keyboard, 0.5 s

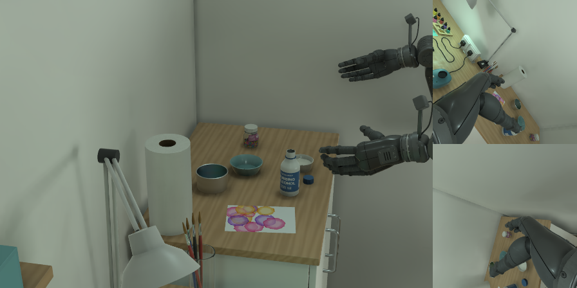R 381 690 1949, -95 9 -30, -23 44 87, 96, tips 15 -12 123, 21 106 124, 4 106 125, -13 107 122, -28 104 102. L 277 681 1418, -50 17 85, 82 -24 53, 96, tips 15 12 123, 21 -106 124, 4 -106 125, -13 -107 122, -28 -104 102. Camera 972, -1 44 90, 100 1 0

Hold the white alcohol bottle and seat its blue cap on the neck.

R> a17 r2 s28 x17 thumb 0 12 1 index 0 -14 2 middle 0 -13 0 ring 0 -13 0 little 0 -9 4 L> a1 f6 w6 x3 thumb 0 -4 1 index 0 6 1 middle 0 6 0 ring 0 7 0 little 0 3 2
